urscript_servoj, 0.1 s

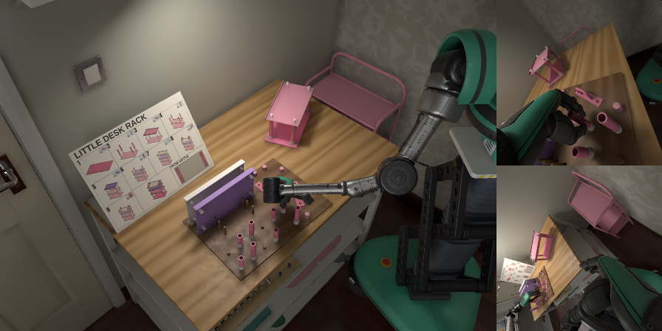R joints 8 55 -32 118 -81 56 -120, 306 -51 255, -49 86 -13, 64 26 -72, 96, tips 15 -12 123, 21 106 124, 4 106 125, -13 107 122, -28 104 102. L joints -36 21 76 66 80 -89 -106, -10 618 57, 5 -1 -100, -94 33 -5, 10, tips 16 -36 123, 23 -61 125, 6 -61 125, -10 -40 65, -21 -39 58. Torso joints 381. Base. Camera -848 728 1152, 68 0 -74, 0 -100 -1
servoj([0.1452, 0.9518, -0.5567, 2.0633, -1.4121, 0.9848, -2.0864]) # right
rq_move(0) # right
set_thumb([0.015, -0.012, 0.123]) # right
set_index([0.021, 0.106, 0.124]) # right
set_middle([0.004, 0.106, 0.125]) # right
set_ring([-0.013, 0.107, 0.122]) # right
set_little([-0.028, 0.104, 0.102]) # right
servoj([-0.6207, 0.3609, 1.3307, 1.1474, 1.3961, -1.5497, -1.8446]) # left
rq_move(228) # left
set_thumb([0.016, -0.036, 0.123]) # left
set_index([0.023, -0.061, 0.125]) # left
set_middle([0.006, -0.061, 0.125]) # left
set_ring([-0.010, -0.040, 0.065]) # left
set_little([-0.021, -0.039, 0.058]) # left
set_torso([0.381])
set_base([0.000, 0.000, 0.0000])

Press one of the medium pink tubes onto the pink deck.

servoj([0.1446, 0.9522, -0.5561, 2.0630, -1.4111, 0.9848, -2.0874]) # right
servoj([-0.6281, 0.3537, 1.3358, 1.1913, 1.3990, -1.5601, -1.8105]) # left
rq_move(255) # left
set_thumb([0.015, -0.040, 0.122]) # left
set_index([0.023, -0.060, 0.124]) # left
set_middle([0.006, -0.060, 0.124]) # left
set_ring([-0.010, -0.040, 0.062]) # left
set_little([-0.021, -0.039, 0.057]) # left
set_base([0.000, 0.000, 0.0001])
